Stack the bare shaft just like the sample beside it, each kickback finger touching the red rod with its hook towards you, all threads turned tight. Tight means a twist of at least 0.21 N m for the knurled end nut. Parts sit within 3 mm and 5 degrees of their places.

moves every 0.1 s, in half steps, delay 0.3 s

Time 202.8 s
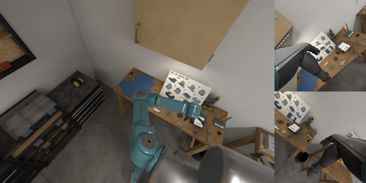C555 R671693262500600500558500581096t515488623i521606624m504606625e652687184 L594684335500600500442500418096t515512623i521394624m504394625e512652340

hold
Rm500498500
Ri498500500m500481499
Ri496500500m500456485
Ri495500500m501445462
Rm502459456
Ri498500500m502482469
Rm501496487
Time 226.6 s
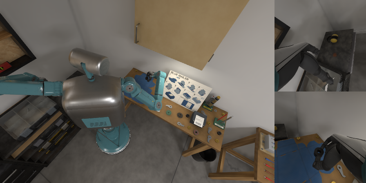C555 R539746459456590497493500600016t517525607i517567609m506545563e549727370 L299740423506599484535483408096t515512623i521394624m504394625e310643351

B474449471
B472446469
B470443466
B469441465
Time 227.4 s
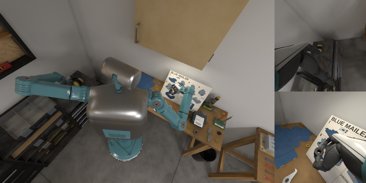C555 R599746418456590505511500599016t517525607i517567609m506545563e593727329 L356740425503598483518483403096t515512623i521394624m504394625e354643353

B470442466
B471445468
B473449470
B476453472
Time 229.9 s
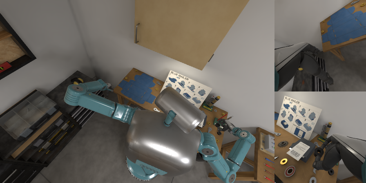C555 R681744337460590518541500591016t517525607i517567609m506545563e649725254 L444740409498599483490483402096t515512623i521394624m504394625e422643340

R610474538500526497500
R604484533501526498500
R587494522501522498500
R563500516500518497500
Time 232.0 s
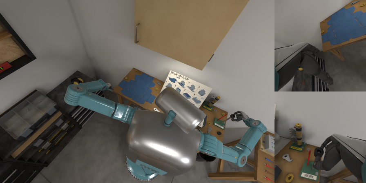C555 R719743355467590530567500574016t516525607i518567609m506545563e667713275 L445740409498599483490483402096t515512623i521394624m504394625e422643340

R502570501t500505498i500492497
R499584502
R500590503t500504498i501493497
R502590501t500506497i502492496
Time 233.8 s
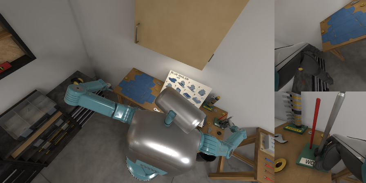C555 R719784355467590530567500574016t517525607i517567608m506545563e660724287 L445740409498599483490483402096t515512623i521394624m504394625e422643340

Rt499494500i499507500m500499504
Rt499496499i499506499m500498507
Rm500498508
Rm500500506
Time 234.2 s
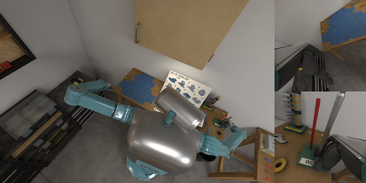C555 R719784355467590530567500574021t517522607i517570608m506545563e660724287 L444740409498599483490483402096t515512623i521394624m504394625e422643340

Rm500501504
Rt501500500m500501503
R508492491
R525480477
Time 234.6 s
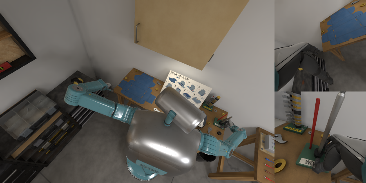C555 R719784355467590530567500574027t516518606i516576607m506543571e660724288 L445740409498599483490483402096t515512623i521394624m504394625e422643340

R536460468500498500500
R536436471500494500500
R529412482500492500500
R521392497500490500500
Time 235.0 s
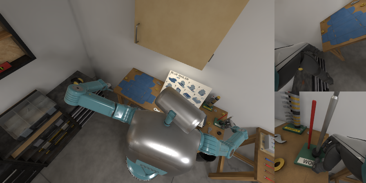C555 R721782353467590530567500574027t517518606i516576607m506544574e661723287 L444740409498599483490483402096t515512623i521394624m504394625e422643340

R512380511499490502500
R502378525499490502500
R490384539502492501500
R477390551502492501500
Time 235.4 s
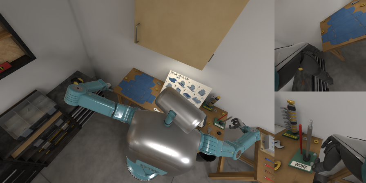C555 R728764349466590528563499578027t517518606i516576607m506544574e667715285 L445740409498599483490483402096t515512623i521394624m504394625e422643340

R465406562502492501500
R454432568
R442468569502496501500
R435504565
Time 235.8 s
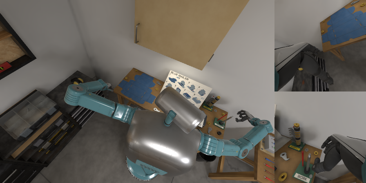C555 R726739357464590526558500581027t517518606i516576607m506544574e671707286 L445740409498599483490483402096t515512623i521394624m504394625e422643340

R432542560
R431574551500498500500e475546502
R435594538
R441604528502500501500
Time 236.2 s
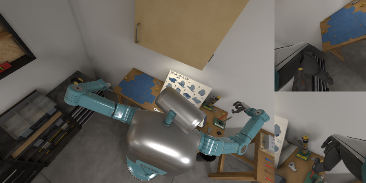C555 R714731371463589525555500583027t517518606i516576607m506544574e670708291 L444740409498599483490483402096t515512623i521394624m504394625e422643340

R448610521
R451610516502502501500
R460598510
R471576506500502500500
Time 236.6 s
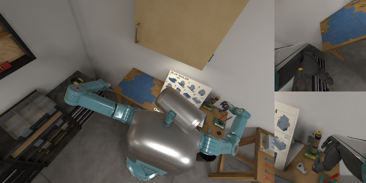C555 R700749380462589525555500584027t517518606i516576607m506544574e664719291 L445740409498599483490483402096t515512623i521394624m504394625e422643340

R482548503500502500500
R492526501
R497512500
R499504502
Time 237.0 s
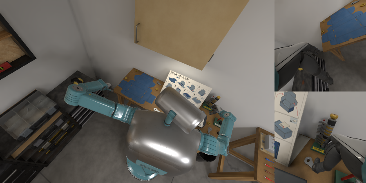C555 R691770383462589526556500583027t517518606i516576607m506544574e656728291 L445740409498599483490483402096t515512623i521394624m504394625e422643340

hold
hold
hold
hold
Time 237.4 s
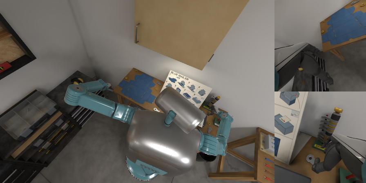C555 R690774383462589526556500583027t517518606i516576607m506544574e655729291 L445740409498599483490483402096t515512623i521394624m504394625e422643340

R488522505
R475546510
R470558513500502500500
R475556513
R485548508
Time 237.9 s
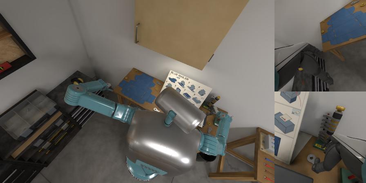C555 R688777384462589526556500583027t517518606i516576607m506544574e654730291 L445740409498599483490483402096t515512623i521394624m504394625e422643340

R495536503
R500520500
R498508499
Ri500500501
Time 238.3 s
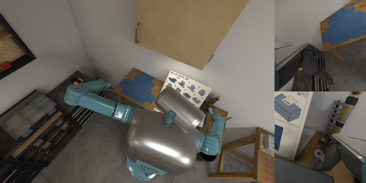C555 R684788386462589526557500582027t517518606i516576607m506544574e650733294 L445740409498599483490483402096t515512623i521394624m504394625e422643340

hold
Rt499502500i500498501
R497508497t499505500i500495500
R495508496
Ri501495500
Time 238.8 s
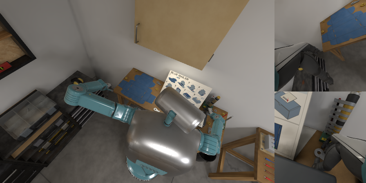C555 R684788386463589527557499582027t517518606i516575607m506544574e649733295 L444740409498599483490483402096t515512623i521394624m504394625e422643340

Ri501496500
Ri500496501
Rt499497501i500496501
Rt499500500i499500500
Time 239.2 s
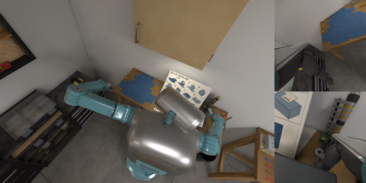C555 R683789386463589526557500582021t517521606i517570607m506544574e649734294 L444740408498599483490483402096t515512623i521394624m504394625e422643340

Rt500506499i501496498m500500499
Rt500513497i502491496m500500497
Rt500516496i502487494
Rt500514496m500500497
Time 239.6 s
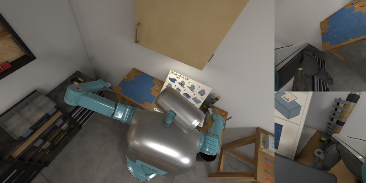C555 R683789386463589526557500582020t518521606i517567607m506544574e649734295 L444740409498599483490483402096t515512623i521394624m504394625e422643340

Rt500515496i502485494m500500497
Rt500515495m500500497
Rm500500497
hold
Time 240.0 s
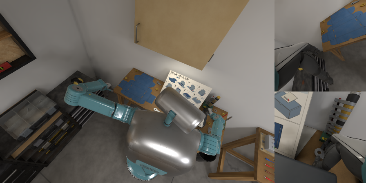C555 R683789386463589526557500582017t518524606i517567607m506544570e649734294 L444740409498599483490483402096t515512623i521394624m504394625e422643340

R498500499i503485493m500500497
R499490502
R498474509500508500500m500500497
R495456514498516499500t500511496i502488495m500501497
R494430516498528499500t499506497i501492497
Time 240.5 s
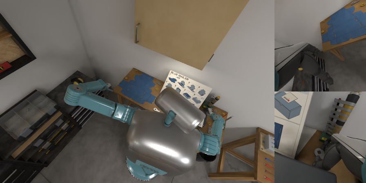C555 R683788386463589526557500582017t518524607i517567608m506544567e649734294 L444740409498599483490483402096t515512623i521394624m504394625e422643340

R499406513498538499500t499507497i501491496
R507392501498546499500t500509496i502489495
R513388485498548499500t500511496i502488495
R521390470500548500500t500512495i502487494
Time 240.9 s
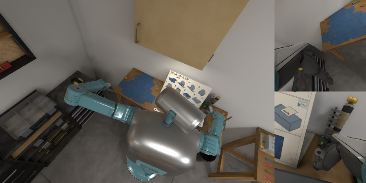C555 R683779389466589530566500575017t518524607i518567608m506545563e649734292 L445740409498599483490483402096t515512623i521394624m504394625e422643340

R527394460500548500500t501514495i502485493
R533402450497548500500t501514494i503484492
R538408441497548500500
R545420433497548500500
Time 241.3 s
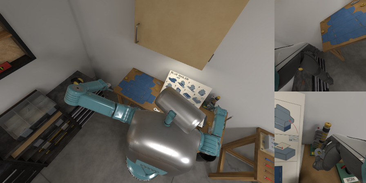C555 R686756386479590539588499548017t517524607i517567608m506545563e648735291 L444740409498599483490483402096t515512623i521394624m504394625e422643340

R550432427496548502500
R557450420496546502500
R562472416497546500500
R566502422497544500500
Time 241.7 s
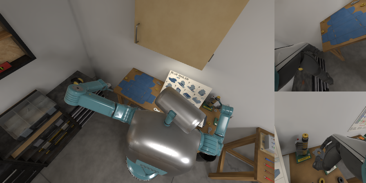C555 R695736374495590543599499513017t517524607i518567608m506545563e651733292 L444740409498599483490483402096t515512623i521394624m504394625e422643340

R562526432496540502500
R546536450496532502500
R530534468497524500500
R517524483497514500500
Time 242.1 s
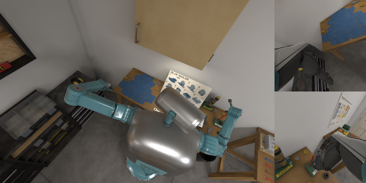C555 R708729357509590542598500479017t517524607i518567608m506545563e653731290 L445740409498599483490483402096t515512623i521394624m504394625e422643340

R509512492
R504504498500502500500
hold
hold
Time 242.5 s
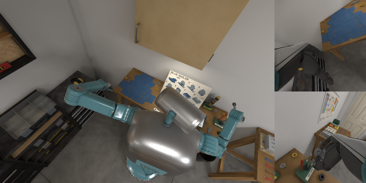C555 R716736349516591538592500461017t517524607i518567608m506545563e652732288 L445740409498599483490483402096t515512623i521394624m504394625e422643340

hold
hold
R506506521
R511514539
R509524535
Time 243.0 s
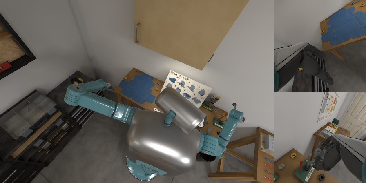C555 R716736348516591537592500460017t517524607i518567608m506545563e652732288 L445740409498599483490483402096t515512623i521394624m504394625e422643340

R503530518
R500530506
R500528500t502515494i502485493
R500528500
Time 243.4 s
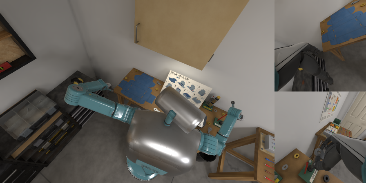C555 R718740355516591537592500460017t517524607i518567608m506545563e652731292 L445740409498599483490483402096t515512623i521394624m504394625e422643340

R500532500e494506489
R500550500e488510487
R498570499e481516486
R498586499e475520489
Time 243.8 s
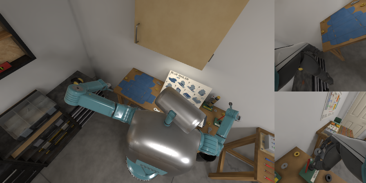C555 R718747355516591537592500460017t518524607i519567608m506545563e650733291 L445740409498599483490483402096t515512623i521394624m504394625e422643340

R500592500e475518492
R500592500e477514496
R498584499e482512500
R497566500e487510502
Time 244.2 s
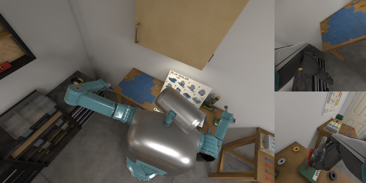C555 R718763355516591537592500460017t518524607i519567608m506545563e646736289 L445740409498599483490483402096t515512623i521394624m504394625e422643340

R500544500
R500522500
hold
hold
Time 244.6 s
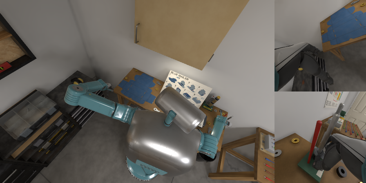C555 R718779355516591537592500460017t518525607i519567608m506545563e642739289 L445740409498599483490483402096t515512623i521394624m504394625e422643340

hold
Rt500508497i500492497
Rt500501500i500499500
Rt500499500i500501500
Rt500498500i501502500
